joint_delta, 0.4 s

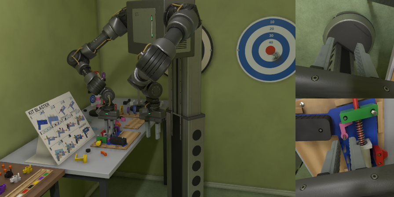R joints 50 29 -116 109 -54 -47 121, 255 -198 70, 0 1 -100, 66 -75 0, 17. L joints 67 34 -124 133 -65 -45 29, 249 249 181, 0 0 -100, 42 -91 0, 37. Torso joints 932. Base. Camera 992 1447 716, -50 -83 -25, -85 52 -3

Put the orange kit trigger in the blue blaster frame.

R523487493522469507457503 L501501500501500501500500
